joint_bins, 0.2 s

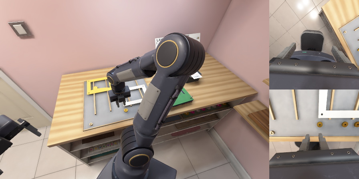R joints -34 -9 -67 126 -33 52 31, 252 -404 114, -1 0 -100, -69 -72 1, 27. L joints -47 25 -5 86 -13 83 45, 377 -12 291, 0 0 -100, 0 -100 0, 110. Torso joints 479. Base. Head -64 48. Camera 5 -73 691, 29 -61 -74, -90 -43 0

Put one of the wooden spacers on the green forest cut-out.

114 157 132 128 156 117 134 62 128 128 128 128 128 128 128 255 128 128 128 128 128 128
